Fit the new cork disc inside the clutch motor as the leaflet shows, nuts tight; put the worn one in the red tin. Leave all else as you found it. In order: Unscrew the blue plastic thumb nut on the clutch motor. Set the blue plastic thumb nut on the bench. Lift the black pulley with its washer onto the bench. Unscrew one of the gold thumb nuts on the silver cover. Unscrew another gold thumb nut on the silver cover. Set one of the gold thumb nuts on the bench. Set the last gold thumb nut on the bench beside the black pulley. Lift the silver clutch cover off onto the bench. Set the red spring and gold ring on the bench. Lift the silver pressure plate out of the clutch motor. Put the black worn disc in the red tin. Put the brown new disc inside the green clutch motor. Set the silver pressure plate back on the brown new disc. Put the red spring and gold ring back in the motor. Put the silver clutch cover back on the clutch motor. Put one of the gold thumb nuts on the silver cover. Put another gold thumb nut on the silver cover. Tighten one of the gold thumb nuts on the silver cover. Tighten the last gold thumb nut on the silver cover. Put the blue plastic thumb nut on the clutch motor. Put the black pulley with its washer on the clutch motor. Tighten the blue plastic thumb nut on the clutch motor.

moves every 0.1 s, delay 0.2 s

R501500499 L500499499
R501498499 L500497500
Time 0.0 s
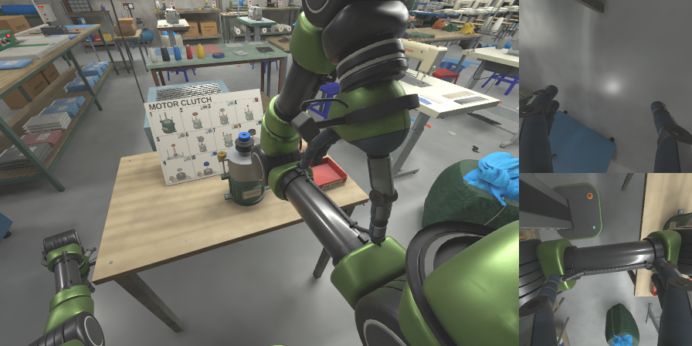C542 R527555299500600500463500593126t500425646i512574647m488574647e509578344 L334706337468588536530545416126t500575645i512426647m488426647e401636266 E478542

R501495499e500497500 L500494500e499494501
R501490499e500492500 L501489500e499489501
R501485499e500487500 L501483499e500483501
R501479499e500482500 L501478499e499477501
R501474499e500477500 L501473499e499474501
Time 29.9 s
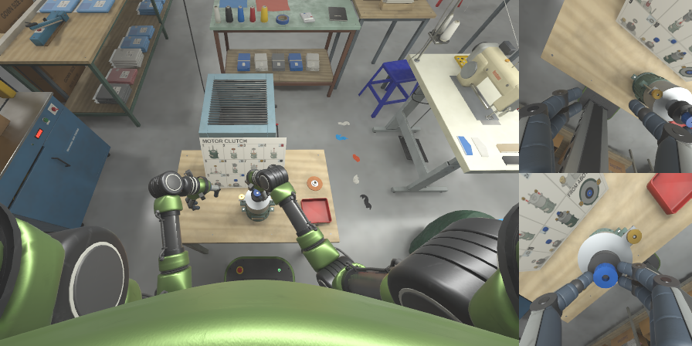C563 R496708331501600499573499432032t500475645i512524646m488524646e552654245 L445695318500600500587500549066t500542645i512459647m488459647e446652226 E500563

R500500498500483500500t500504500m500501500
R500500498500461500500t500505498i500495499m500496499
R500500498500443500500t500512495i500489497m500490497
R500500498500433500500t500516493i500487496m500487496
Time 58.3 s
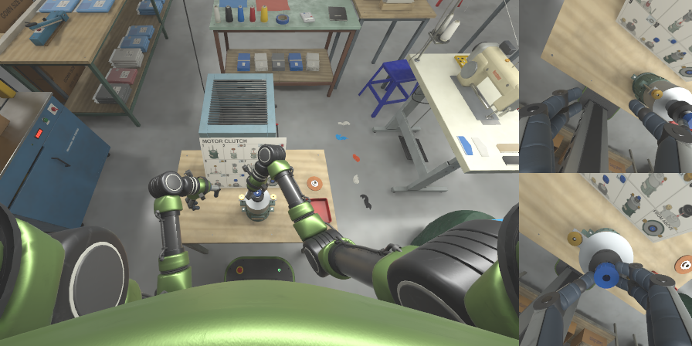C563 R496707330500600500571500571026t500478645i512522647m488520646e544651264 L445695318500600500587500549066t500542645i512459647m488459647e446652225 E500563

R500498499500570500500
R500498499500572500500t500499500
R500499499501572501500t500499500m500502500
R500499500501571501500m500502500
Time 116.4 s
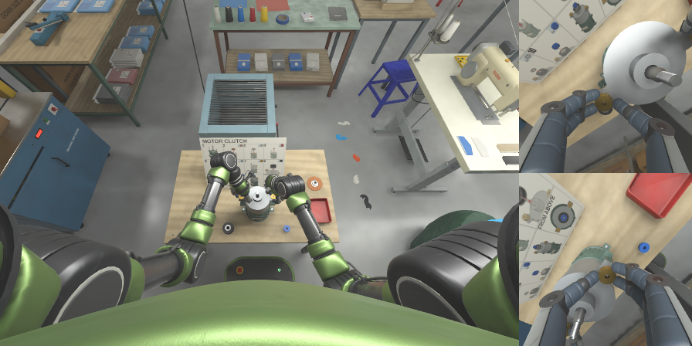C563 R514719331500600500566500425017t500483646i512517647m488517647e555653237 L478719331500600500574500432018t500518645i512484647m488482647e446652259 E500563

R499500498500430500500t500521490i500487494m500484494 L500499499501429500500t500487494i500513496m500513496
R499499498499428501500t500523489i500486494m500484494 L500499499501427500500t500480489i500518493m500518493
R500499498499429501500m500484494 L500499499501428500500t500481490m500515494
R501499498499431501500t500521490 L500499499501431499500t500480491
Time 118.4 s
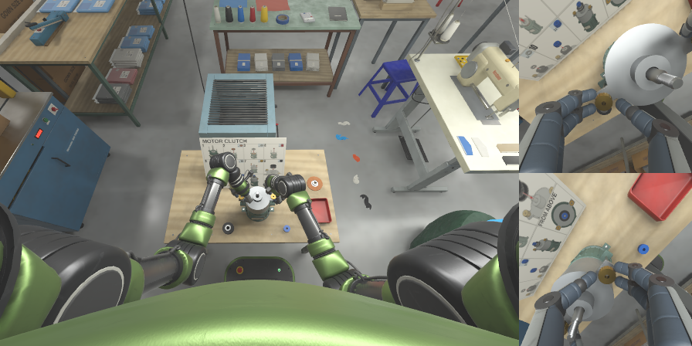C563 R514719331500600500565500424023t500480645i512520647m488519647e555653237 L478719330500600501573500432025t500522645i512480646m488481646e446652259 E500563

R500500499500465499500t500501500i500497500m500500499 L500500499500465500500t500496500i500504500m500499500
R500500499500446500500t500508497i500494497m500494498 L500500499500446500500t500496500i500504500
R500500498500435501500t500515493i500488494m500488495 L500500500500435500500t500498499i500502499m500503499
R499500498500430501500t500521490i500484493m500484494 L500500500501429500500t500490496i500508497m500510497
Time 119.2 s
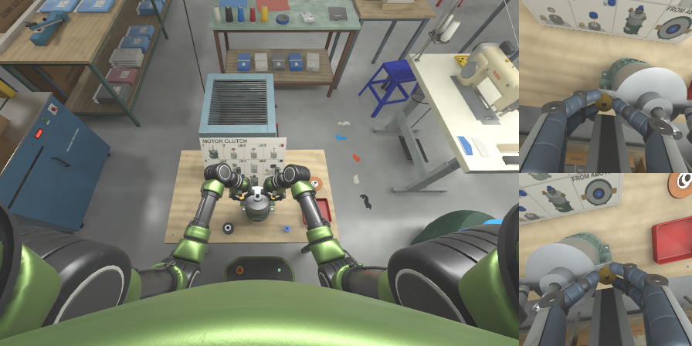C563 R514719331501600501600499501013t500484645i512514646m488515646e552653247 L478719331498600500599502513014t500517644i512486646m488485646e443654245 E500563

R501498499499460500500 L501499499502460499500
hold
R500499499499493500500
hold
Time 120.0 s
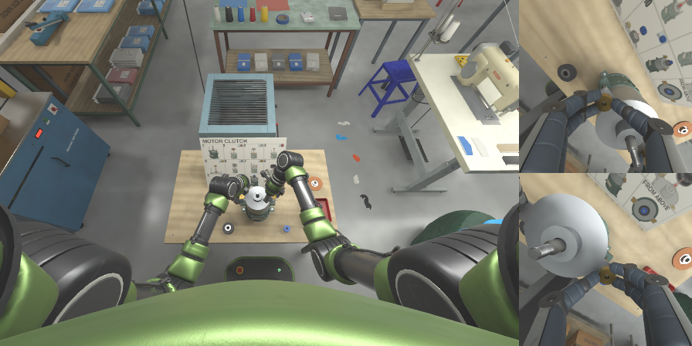C563 R514719330500600500572500570013t500484645i512514646m488515646e548652260 L478719331500600500563500577013t500516644i512486646m488485646e440653236 E500563

R501498499500542500500t500498500i500502500m500502500 L501498498500542500500t500502500i500498500m500498500
R501498500500558500500t500497500i500503500m500503500 L501498498500559500500t500502500i500497500m500497500
R500498499500567500500t500497500i500504500m500503500 L501497499500567500500t500503500i500497500m500496500
R500498499501571500500t500495500i500507500m500505500 L501497499500571499500i500497500m500496500
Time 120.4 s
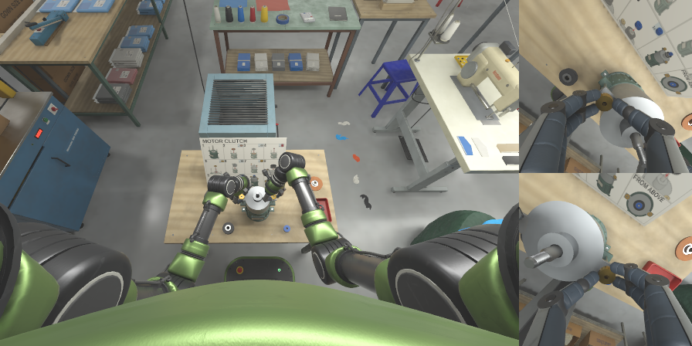C563 R514719331501600500584500554017t500482645i512515646m488517646e549652257 L478719331499600500577501564017t500518644i512484646m488484646e441653237 E500563

R499499500501572500500t500495500 L501498499500572499500t500502500
R500499500501569500500t500497500m500503500 L500499499500570499500t500500499
R500500500501566501500m500502500 L500499499500567500500t500501500i500497500m500498500
R499500500502553501500t500504500i500496500m500495500 L500500499499554500500t500498502i500504501m500503501
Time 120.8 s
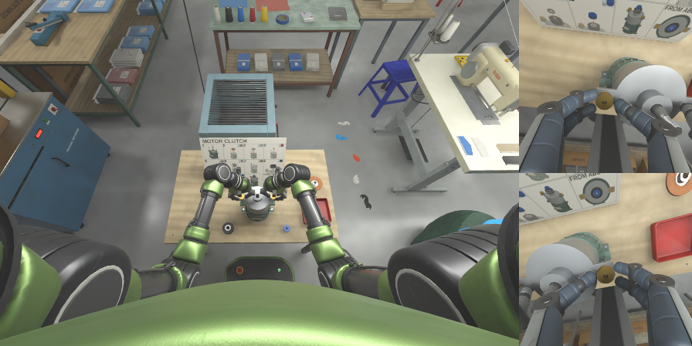C563 R514719331501600499598498479027t500477645i512521646m488521646e552654245 L478719331499600500600501491024t500521644i512481646m488480646e443654248 E500563

R499500499502533501500m500495500 L500500499499533500500t500499502i500504501
R499500499t500504500i500496500 L500501499t500497501m500504500
Rt500504500i500496500m500495500 Lt500495500i500506500m500505500
R500500499500489500500t500504500i500496500m500501500 L500500499500489500500t500494500i500501500m500505500
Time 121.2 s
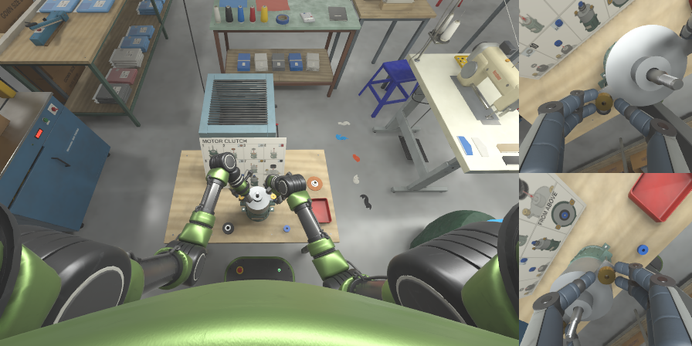C563 R514719331500600499566499425024t500478645i512520646m488519647e555653237 L478719330500600501574501432022t500521646i512482647m488481647e446652258 E500563

R499500498500469500500t500504500i500496500m500501500 L500500499500469500500t500495500i500500499m500501500
R500500499500449500500t500499500i500496500 L500500500500449500500t500494497i500507497m500505498
R499500498500436500500t500499500i500495500 L500500500500436500500t500487493i500514495m500511495
R499499498500430500500t500507498i500496499m500495499 L500499500500430500500t500480490i500519493m500517493
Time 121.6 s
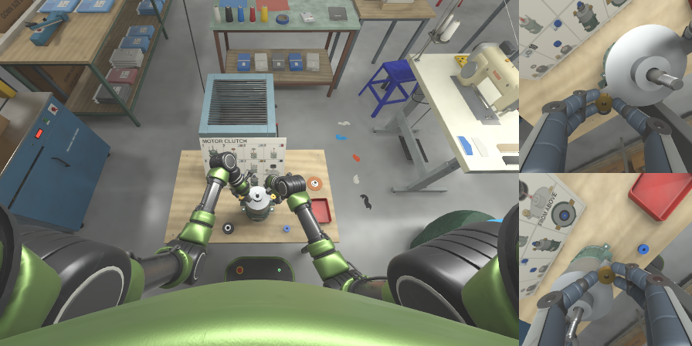C563 R514719331500600500571499430018t500482645i512516646m488518647e554653238 L478719331500600500579501439017t500517646i512484647m488483647e445653258 E500563

R499499498500428501500t500517494i500492496m500489496 L500499500501428499500t500480490i500517493
R499499499500428501500t500523490i500486494m500484494 L500499500501428499500
R500498498499431501500i500485493 L500498499502431499500
R501498498499437501500t500516493i500489495m500489496 L500498499502437500500t500485494i500512496m500511496
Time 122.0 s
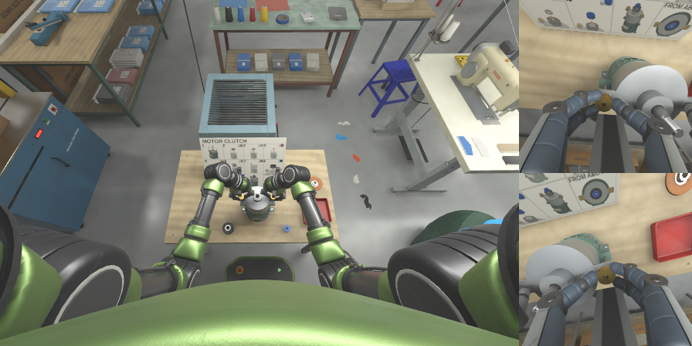C563 R514719331501600500600499498016t500482645i512514647m488516646e552654247 L478719331499600499600501509013t500516645i512486646m488485646e443654246 E500563

R501498498499457500500t500505499i500496499m500496499 L500498499502457499500t500495498i500504499m500504499
R501498499499481500500t500498500i500501500m500501500 L501498499502481499500t500501500i500499500m500499500
R500498499500514500500t500497500i500502500m500502500 L501498498501513500500t500502500i500498500m500498500
R500498499500540500500t500497500i500503500m500503500 L501498498500539501500t500503500i500497500m500497500
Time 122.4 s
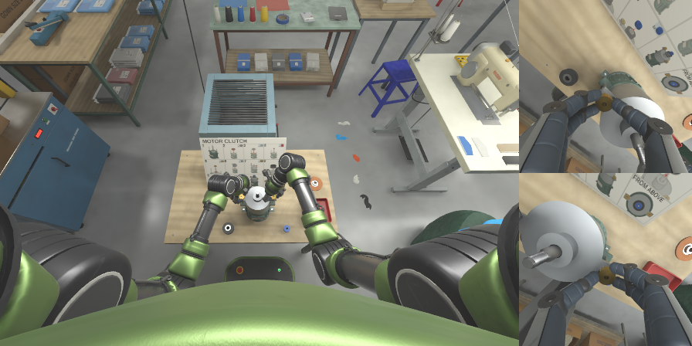C563 R514719330500600500577500564015t500483645i512514646m488516646e549652258 L478719331499600499569501572014t500516645i512486647m488485646e440653237 E500563

R500498499500558500500t500496500i500504500m500504500 L501498498500558500500t500503500i500496500m500496500
R500498499500567500500t500496500i500506500m500505500 L501498499500567500500t500505500i500493500m500495500
R500498500500571500500i500505500m500503500 L501498500500571499500t500506500m500496500
R500498500501572500500m500502500 L501498500500572499500t500503500
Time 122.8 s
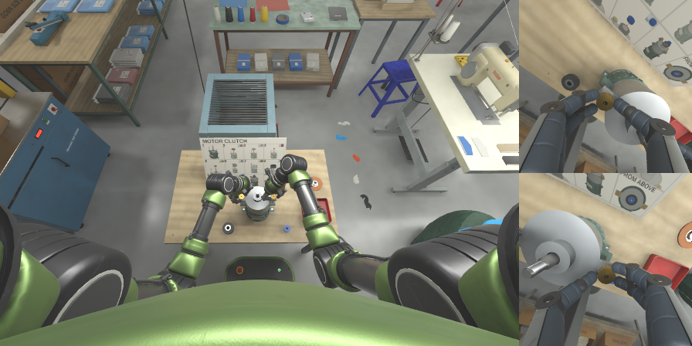C563 R514719331501600500592499539022t500479645i512518646m488519646e550653254 L478719331499600500587502550021t500520645i512483647m488482646e441653239 E500563

R500499500501570500500 L500499500499570499500
R500500500502566501500 L500499499499567500500m500499500
R499500500502553501500t500504500i500495500m500496500 L500499499499554500500t500496500i500506499m500505500
R499500500502532501500 L500500498499533500500i500506500m500505500
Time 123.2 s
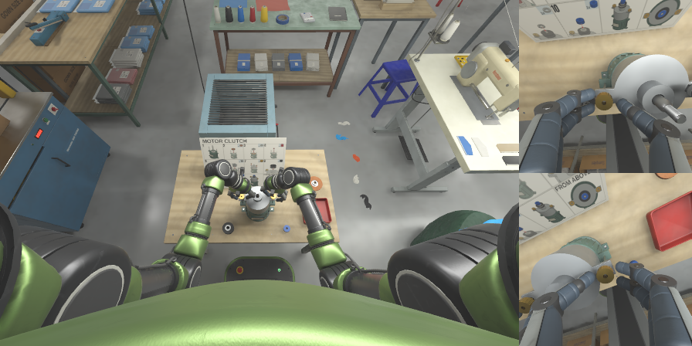C563 R514719331501600498591498460029t500476645i512523646m488523646e553654242 L478719331499600501596501471030t500525645i512477647m488478646e444653251 E500563

Rt500504500i500495500m500496500 Lt500496501
Rt500504500i500495500m500496500 Lt500496500i500505500m500505500
R499500498500489500500t500504500i500495500m500496500 L500500499500489500500t500496500i500505500m500505500
R499500498500469500500t500504500i500495500m500499500 L500500500500469500500t500495500i500506500m500501500
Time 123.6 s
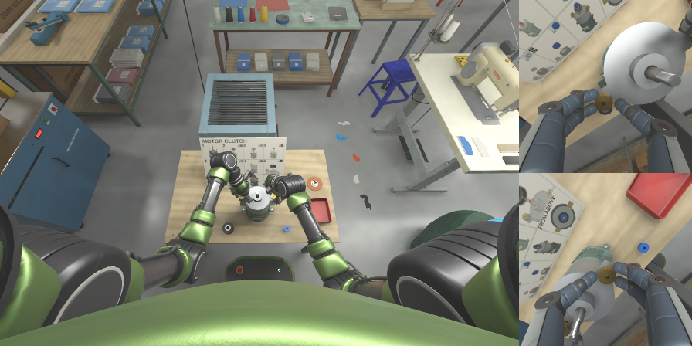C563 R514719331500600500564500423022t500480645i512518647m488519646e555653237 L478719330500600500572500431022t500521645i512482647m488482646e446652259 E500563

R500500498500450500500t500502499i500498499m500499499 L500500500500449500500t500495500i500500499m500499500
R500500498500437500500t500510496i500493497m500493497 L500500500501437500500t500495498i500505498m500506498
R499500498500430500500t500517492i500487494m500487495 L500500499501430500500t500487494i500511496m500513496
R499500498500427501500t500521490i500486494m500485495 L500500500501428500500t500481490i500517493m500518493
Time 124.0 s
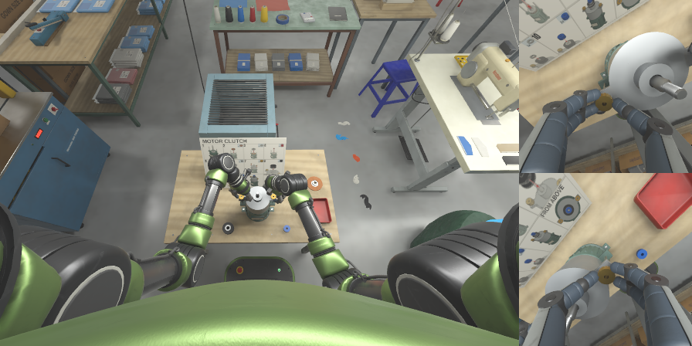C563 R514719331501600500581499442018t500482646i512515647m488518646e554654239 L478719331499600500588501452017t500518646i512485647m488483647e445653255 E500563

R500499498499428501500 L500499500501428499500t500481490
R500499498499431501500t500519492 L500499500501431499500t500480491
R501499498499437501500 L500499499502437499500i500515494
R501499498499456500500 L500499499502456499500t500481492
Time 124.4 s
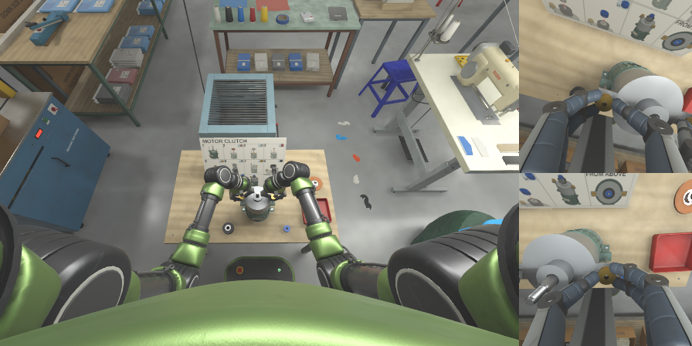C563 R514719331501600500598499518014t500484644i512514646m488515646e551653250 L478719331498600499596502529013t500516644i512486646m488486646e442654243 E500563

R501499498499476500500 L501498499502476499500
hold
L501499499501497500500
hold
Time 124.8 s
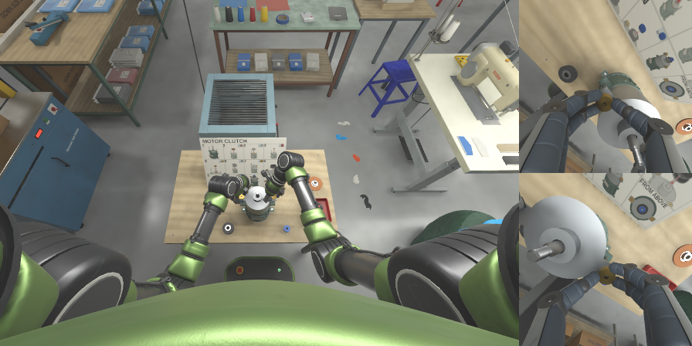C563 R514719330500600500573500569014t500484644i512514646m488516646e549652259 L478719331500600499565501576013t500516644i512487646m488486646e440653236 E500563

hold
hold
R500499499500501500500t500509497i500493498m500493498 L501499499501501500500t500490496i500508497m500508497
R500499499500505500500t500499500i500499500m500499500 L501499499500505500500t500501500i500501500m500501500
R500499499500523500500t500499500i500501500m500501500 L501498499500522500500t500502500i500499500m500499500
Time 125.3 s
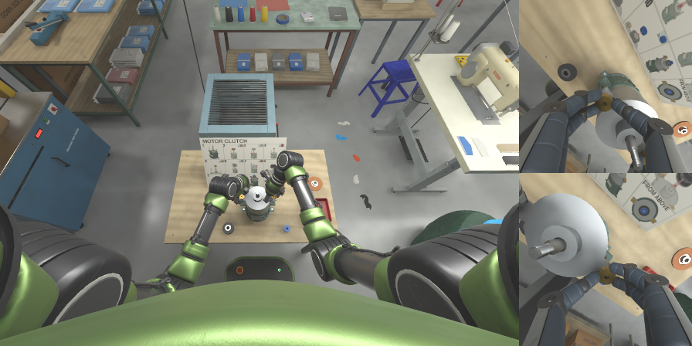C563 R514719330500600500571500570014t500484644i512514646m488516646e548652260 L478719331500600500563500578013t500516644i512486646m488486646e440653236 E500563

R500498499500542500500t500498500i500503500m500502500 L501498499500542500500t500502500i500498500m500497500
R500498500500559500500t500497500i500504500m500503500 L501498499500559500500t500503500i500497500m500496500
R500498500501568500500t500497500i500504500m500503500 L501498499500567500500t500505500i500494500m500493500
R500499500501572500500 L501498499500571499500t500506501i500494500m500494500
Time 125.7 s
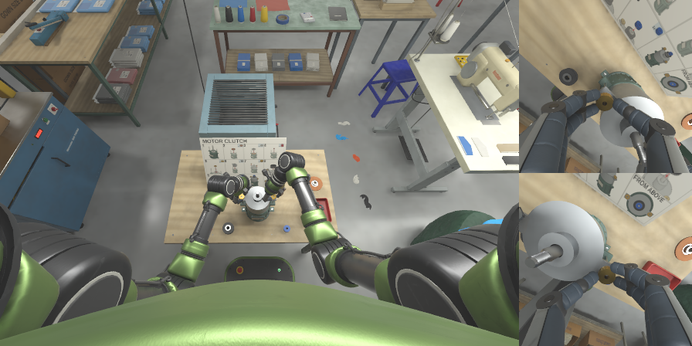C563 R514719331501600500584499555018t500482645i512516646m488518646e549652257 L478719331499600500577501564018t500519645i512484647m488484646e440653237 E500563

R500499500501572501500 L501498499500572499500t500503501m500496500
R500499500502570501500t500499500i500503500m500502500 L500499499500570499500
R500499500502567501500t500498500i500503500 L500499499500567500500
R499499500502553501500t500503501i500496500m500496500 L500500499499553500500t500495500i500505500m500505500
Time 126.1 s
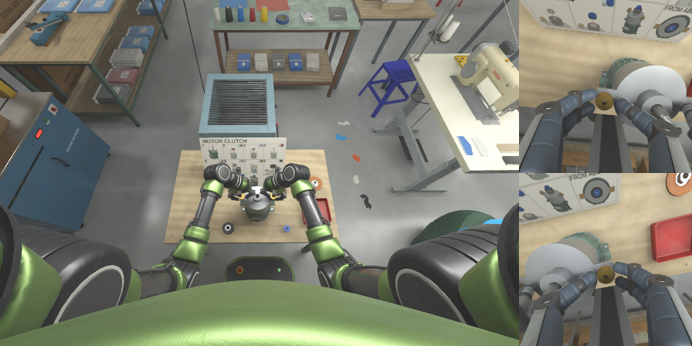C563 R514719331502600499598498479024t500479645i512519646m488521646e552654245 L478719331499600500600501491030t500524645i512478647m488478646e443654248 E500563

R499500500502532501500t500503501i500496500 L500500499499533500500
Ri500496500 Lt500495500i500505500
Rt500505500i500496500m500495500 L500500499t500495500i500505500m500505500
R499500499500489500500t500505500i500496500m500501500 L500500499500489500500t500495500i500505500m500505500
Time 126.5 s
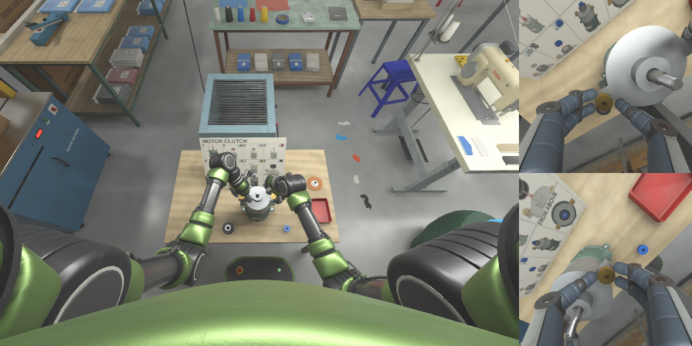C563 R514719331500600499566499425022t500480645i512518646m488519646e555653237 L478719331500600501574501433024t500521645i512481647m488480647e446652258 E500563

R499500498500469500500t500505500i500496500m500501500 L500500499500468500500t500495500i500505500m500501500
R499500498500450500500t500503499i500499500m500497499 L500500500500449500500t500497499i500502499m500502499
R500500498500437500500t500510495i500493497m500490497 L500500500500436500500t500490496i500507497m500508497
R500499498500431500500t500517492i500488495m500486495 L500500500500431500500t500482491i500513494m500514494
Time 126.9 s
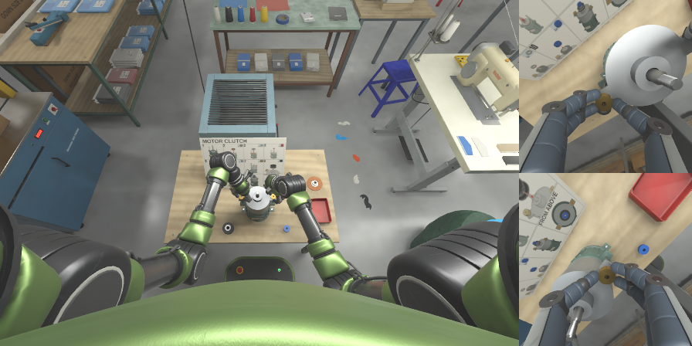C563 R514719331500600500572499430017t500483646i512516647m488519647e554653238 L478719331500600501579500439016t500517646i512485647m488483647e445653258 E500563

R500498498500428501500t500522489i500485493m500484494 L500498499501428500500t500479489i500515493m500517493
R500497498499428501500t500521490i500486494 L500497499501429499500t500480491i500515494m500516494
R500496498499431501500 L500496499502431499500t500481491
R500496498499437500500 L499497499502437499500
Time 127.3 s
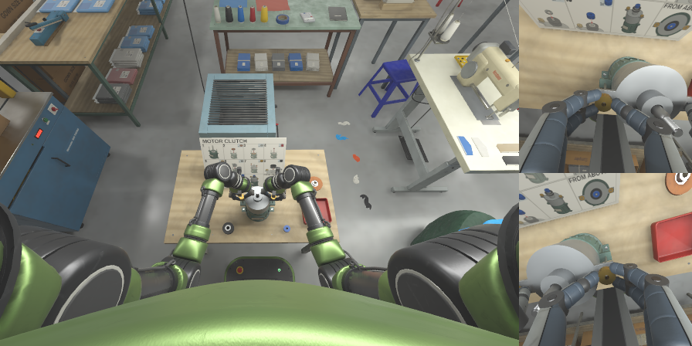C563 R514719331501600500600499497014t500484645i512514646m488516646e552654247 L478719331499600499600501509013t500515644i512486646m488484646e443654246 E500563

R500497498499456500500 L500497499502456500500
R500498499499476500500 L500498500502476500500
hold
L500499499
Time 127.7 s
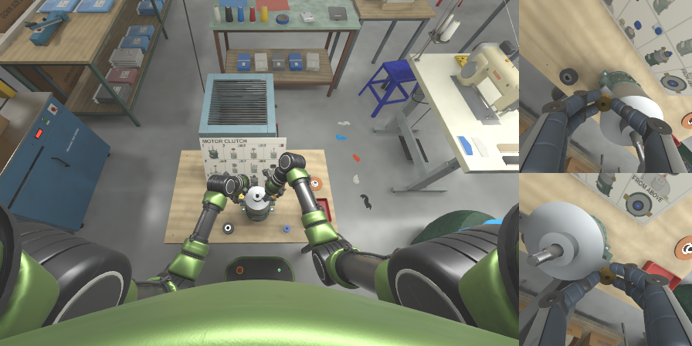C563 R514718330500600500577500564013t500485644i512514646m488516646e549652258 L478718331500600499569501573013t500515644i512486646m488484646e440653237 E500563

L501499499500500500500
hold
hold
hold
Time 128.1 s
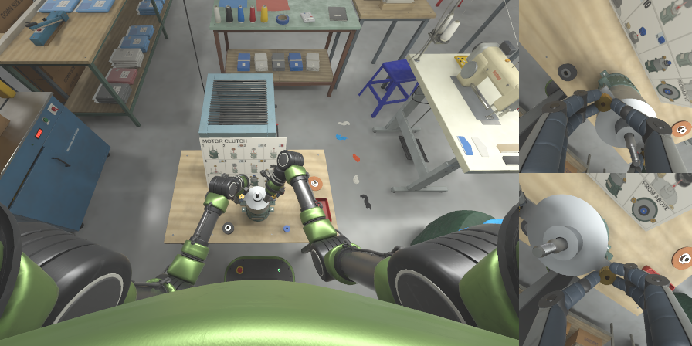C563 R514718330500600500572500570013t500485644i512514646m488516646e548652260 L478718331500600500563500578013t500515644i512486646m488484646e439653236 E500563

hold
Rt500518492i500485494m500484494
R501499499
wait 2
R501493500 L500492499
R502484499500502500500 L498484498500501500500
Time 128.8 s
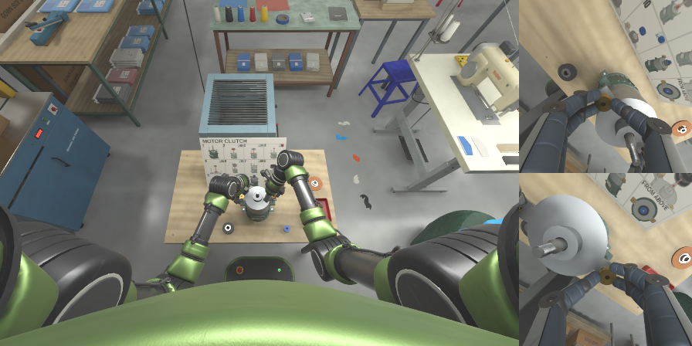C563 R514718330500600499572500570013t500485644i512514646m488516646e548652260 L478718331500600500563500577013t500515644i512486646m488484646e440653236 E500563

R507473495501507500500 L491473496500503500500
R515469489500513500500 L481470493500506500500
R528482480500517500500 L465482489500508500500t500482492i500516493m500517493
R539503473500520500500 L452503485500510500500
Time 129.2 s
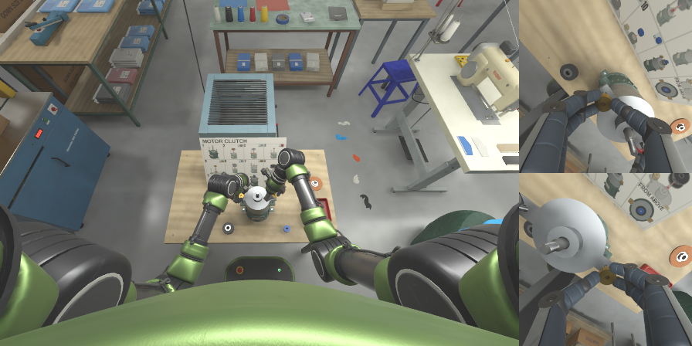C563 R514714330500600500573500568013t500485644i512514646m488516646e549652259 L478714331500600500564500577013t500515644i512486646m488484646e439653235 E500563

R542528471500520499500 L449528484500510500500
R537545475500520499500 L455545486500510500500
R525557483500520499500 L468557490500510501500
R515564490500521500500 L480565495500510501500
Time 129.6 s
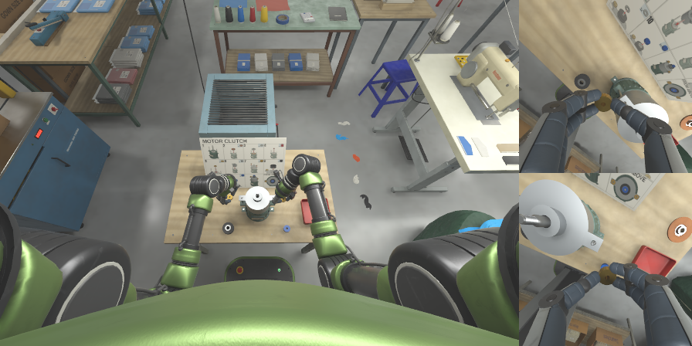C563 R525712323500600500586500551013t500485644i512514646m488516646e552654247 L464712328500600500572500570013t500515644i512486646m488484646e440652229 E500563

R507568495501522500500 L490569498500510501500
R504570497501521500500 L495570499500510500500
R502570498501521499500 L498570499501509500500
R501568498501520500500 L499568498501509500500
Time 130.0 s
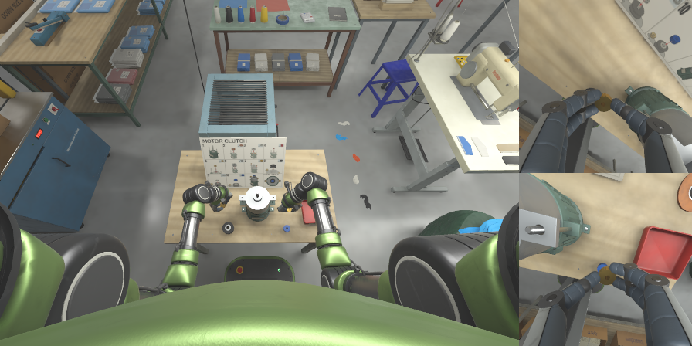C563 R532733319500600499596500529013t500485644i512514646m488516646e553654242 L455733325500600500579500561013t500515644i512486646m488484646e442653232 E500563

R500558498501517500500 L500558498501508500500
R500546498501513500500 L500545498500506500500
R500531499 L500531499
R500521499500504500500 L500520499
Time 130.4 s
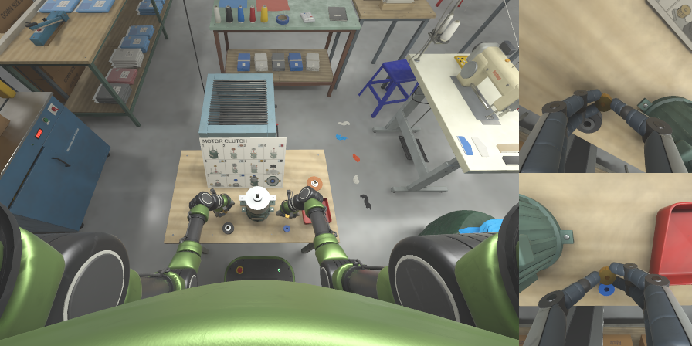C563 R532756319500600499600500507013t500485644i512514646m488516646e552654247 L455756325500600500585500553013t500515644i512486646m488484646e442654243 E500563

L500511499
R500504499
hold
hold
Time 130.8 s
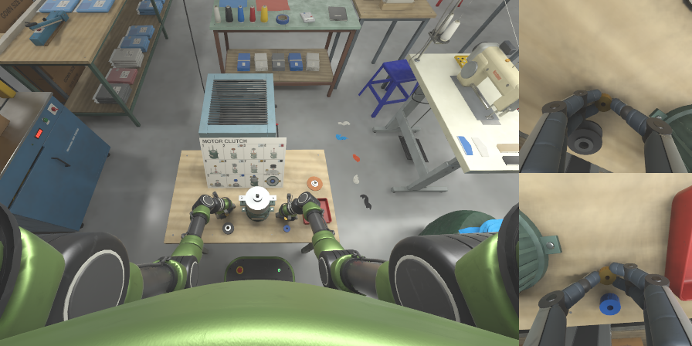C563 R532765318500600499600500499013t500485644i512514646m488516646e552653252 L455765325500600500587500550013t500515644i512486646m488484646e442653250 E500563

hold
Rt500509497i500492497m500491497 L500500500500501500500t500491497i500508497m500509497
R500500500500501500500t500501500i500499500m500499500 L500500500500502500500t500499500i500501500m500501500
Rt500499500i500501500m500501500 Lt500501500i500499500m500499500
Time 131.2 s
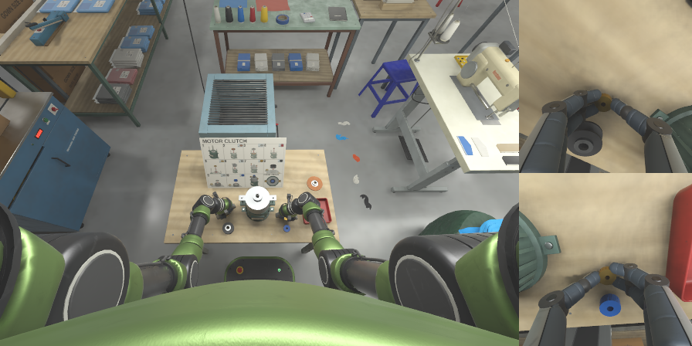C563 R532765319500600499600500499013t500485644i512514646m488516646e552653253 L455765325500600500586500550013t500515644i512486646m488484646e442653250 E500563

Rt500498500i500503500m500503500 Lt500502500i500497500m500497500
Rt500497500i500504500m500504500 Lt500503500i500496500m500496500
R500497499501501500500t500493500i500508500m500507500 L500498499t500507500i500491500m500492500
R500488499501504500500t500493500i500508500 L500487499t500508500i500492500
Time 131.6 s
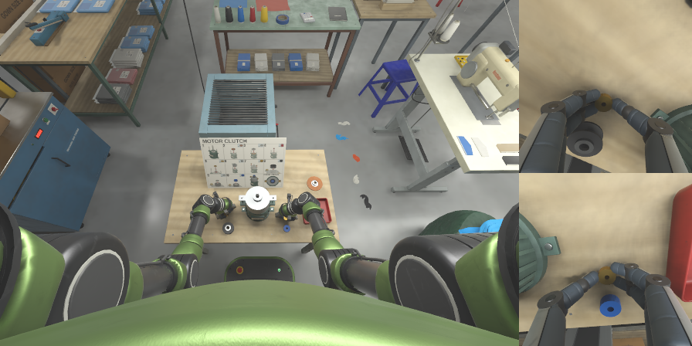C563 R532765319500600499600500499018t500482645i512516646m488518647e552653253 L455765325500600500587500549017t500517645i512484646m488482647e442653251 E500563

R500475498500508500500t500496500i500504500m500503500 L500473498500499500500t500504500i500496500m500497500
R502459498500512500500t500495500i500505500m500504500 L500455498t500510500i500491500m500492500
R505447498500514500500 L500441498t500510500i500490500m500490500
R508439499500514500500 L500433499
